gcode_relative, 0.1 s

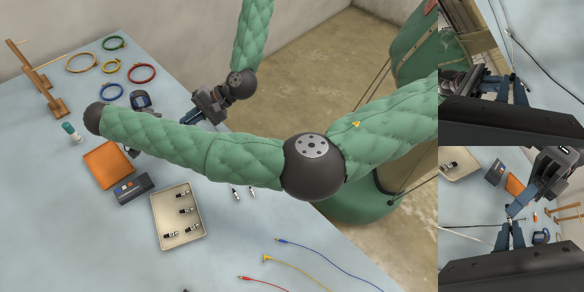R 822 362 905, 76 35 -55, 63 -15 77, 9. L 844 393 906, -68 -41 -60, 70 -15 -69, 10. Camera 604 818 1527, 13 -53 -84, -98 -19 -3

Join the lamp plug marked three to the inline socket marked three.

T1 G91 G1 X-0.3 Y-3.2 Z0.0 A0.0 B0.0 C0.0 S0.0
T2 G91 G1 X0.0 Y0.0 Z0.0 A0.0 B0.0 C0.0 S0.0
